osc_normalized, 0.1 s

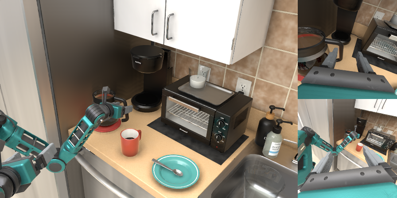R 326 -106 319, 17 95 -25, 94 -8 34, 94. L 551 403 152, 51 79 -34, 85 -53 5, 59. Camera 583 -716 838, 6 86 -50, 100 -6 3

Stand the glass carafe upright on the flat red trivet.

[0.000, 0.000, 0.000, 0.000, 0.000, 0.000, -1.00, 0.014, -0.041, 0.057, -0.070, 0.077, -0.061, -0.40]
